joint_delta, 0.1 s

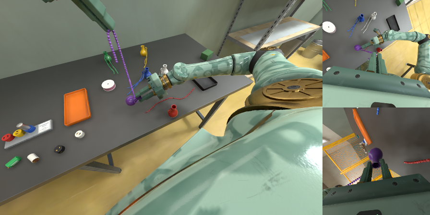R joints 61 71 -76 116 147 -29 -152, 465 -165 85, 29 88 -37, -30 -28 -91, 24. L joints 123 4 -75 78 -96 96 -1, 454 -130 379, 1 -50 -87, -79 -53 30, 3. Torso joints 251. Camera 158 -45 472, 43 -35 -83, -63 -78 0

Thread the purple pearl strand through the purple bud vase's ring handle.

R496500503501503501496476 L484505495519493484513497
